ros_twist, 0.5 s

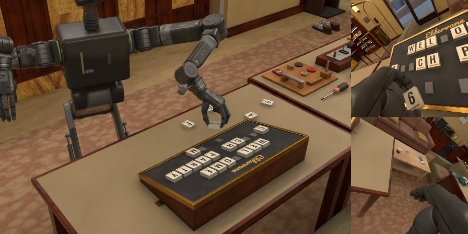R 367 -359 216, -1 0 -100, 99 -15 -1, 96, tips 15 -12 123, 21 106 124, 4 106 125, -13 107 122, -28 104 102. L 548 347 94, 16 7 -98, -67 -73 -16, 41, tips 15 -17 124, 24 -72 125, 6 -72 125, -10 -42 56, -22 -41 51. Base. Camera 1721 -274 996, -78 30 -55, 36 93 0

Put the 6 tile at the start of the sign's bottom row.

right_twist: {linear: {x: 0.000, y: 0.001, z: 0.000}, angular: {x: 0.00, y: 0.00, z: 0.00}}
right_gripper: {position: 0.096}
right_thumb: {thumb_x: 0.000, thumb_y: 0.000, thumb_z: 0.000}
right_index: {index_x: 0.000, index_y: 0.000, index_z: 0.000}
right_middle: {middle_x: 0.000, middle_y: 0.000, middle_z: 0.000}
right_ring: {ring_x: 0.000, ring_y: 0.000, ring_z: 0.000}
right_little: {little_x: 0.000, little_y: 0.000, little_z: 0.000}
left_twist: {linear: {x: 0.074, y: -0.013, z: -0.030}, angular: {x: 0.23, y: -0.06, z: -0.88}}
left_gripper: {position: 0.026}
left_thumb: {thumb_x: 0.000, thumb_y: 0.000, thumb_z: 0.000}
left_index: {index_x: 0.000, index_y: 0.000, index_z: 0.000}
left_middle: {middle_x: 0.000, middle_y: 0.000, middle_z: 0.000}
left_ring: {ring_x: 0.000, ring_y: 0.000, ring_z: 0.000}
left_little: {little_x: 0.000, little_y: 0.000, little_z: 0.000}
cmd_vel: {linear: {x: 0.000, y: 0.000}, angular: {z: 0.000}}
